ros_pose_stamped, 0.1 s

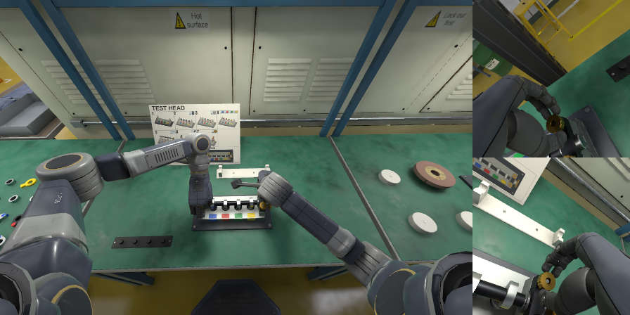R 450 -104 122, 0 0 -100, 99 -15 0, 23, tips 13 27 124, 24 65 125, 6 65 124, -10 42 56, -22 42 51. L 393 126 121, 0 0 -100, 100 3 0, 23, tips 17 -27 124, 24 -65 125, 6 -66 125, -10 -41 56, -22 -42 51. Base. Camera 112 -1 711, 66 -1 -75, -2 -100 0
right_pose: {position: {x: 0.4503, y: -0.1045, z: 0.1221}, orientation: {x: -0.759, y: -0.651, z: -0.001, w: 0.000}}
right_gripper: {position: 0.0228}
right_thumb: {thumb_x: 0.0133, thumb_y: 0.0272, thumb_z: 0.1243}
right_index: {index_x: 0.0243, index_y: 0.0650, index_z: 0.1253}
right_middle: {middle_x: 0.0061, middle_y: 0.0651, middle_z: 0.1245}
right_ring: {ring_x: -0.0097, ring_y: 0.0418, ring_z: 0.0561}
right_little: {little_x: -0.0219, little_y: 0.0416, little_z: 0.0509}
left_pose: {position: {x: 0.3928, y: 0.1255, z: 0.1206}, orientation: {x: 0.698, y: 0.717, z: 0.001, w: 0.001}}
left_gripper: {position: 0.0229}
left_thumb: {thumb_x: 0.0167, thumb_y: -0.0273, thumb_z: 0.1245}
left_index: {index_x: 0.0241, index_y: -0.0647, index_z: 0.1250}
left_middle: {middle_x: 0.0064, middle_y: -0.0657, middle_z: 0.1246}
left_ring: {ring_x: -0.0100, ring_y: -0.0412, ring_z: 0.0562}
left_little: {little_x: -0.0218, little_y: -0.0415, little_z: 0.0512}
base: {forward: 0.0000, left: 0.0000, turn_left: 0.000}

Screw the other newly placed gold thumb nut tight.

right_pose: {position: {x: 0.4510, y: -0.1045, z: 0.1215}, orientation: {x: -0.663, y: -0.749, z: 0.001, w: 0.000}}
right_gripper: {position: 0.0298}
right_thumb: {thumb_x: 0.0143, thumb_y: 0.0236, thumb_z: 0.1243}
right_index: {index_x: 0.0243, index_y: 0.0696, index_z: 0.1253}
right_middle: {middle_x: 0.0061, middle_y: 0.0696, middle_z: 0.1245}
right_ring: {ring_x: -0.0097, ring_y: 0.0413, ring_z: 0.0571}
right_little: {little_x: -0.0212, little_y: 0.0408, little_z: 0.0516}
left_pose: {position: {x: 0.3924, y: 0.1258, z: 0.1200}, orientation: {x: 0.593, y: 0.805, z: 0.000, w: 0.000}}
left_gripper: {position: 0.0290}
left_thumb: {thumb_x: 0.0157, thumb_y: -0.0243, thumb_z: 0.1245}
left_index: {index_x: 0.0242, index_y: -0.0675, index_z: 0.1251}
left_middle: {middle_x: 0.0064, middle_y: -0.0684, middle_z: 0.1247}
left_ring: {ring_x: -0.0101, ring_y: -0.0410, ring_z: 0.0561}
left_little: {little_x: -0.0212, little_y: -0.0406, little_z: 0.0519}
base: {forward: 0.0001, left: 0.0000, turn_left: 0.000}
